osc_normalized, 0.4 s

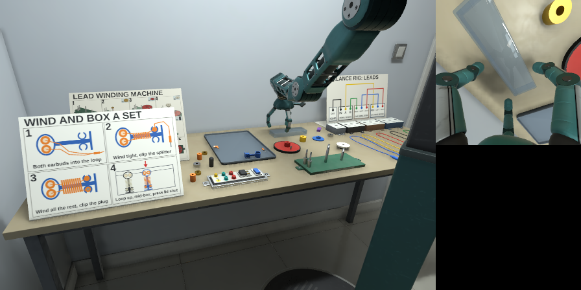R 479 -387 46, 1 -1 -100, 1 100 -1, 98, tips 0 -57 153, 49 28 153, -49 28 153. Base. Camera -107 736 468, 62 -68 -40, -74 -68 1

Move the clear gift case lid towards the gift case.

[0.002, -0.002, -0.125, 0.009, 0.010, 0.000, -0.33, 0.000, 0.000, 0.000, 0.000, 0.000, 0.000, 0.000, 0.000, 0.000, 0.000, 0.000, 0.000]
